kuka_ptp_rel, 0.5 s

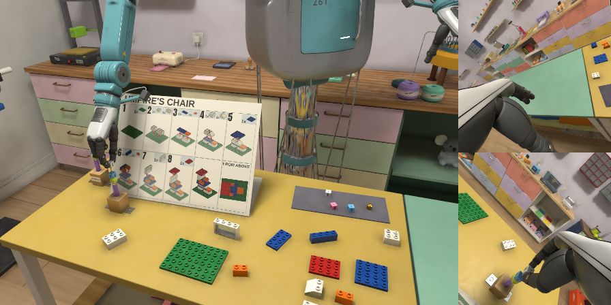R joints 85 93 -146 74 -55 -5 174, 236 -700 155, 0 0 -100, 82 -58 0, 3, tips 16 35 124, 16 60 125, 7 45 62. L joints 47 44 -54 134 32 -99 66, 400 171 349, 0 0 -100, -100 0 0, 96, tips 15 12 123, 21 -106 124, 4 -106 125. Torso joints 523. Base. Camera 1033 -637 580, -83 27 -49, 32 95 -2

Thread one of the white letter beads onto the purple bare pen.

R: PTP_REL {A1 -2.52, A2 -1.63, A3 0.53, A4 -0.20, A5 7.47, A6 -1.59, A7 -5.68}
R: GRIP(0.0)
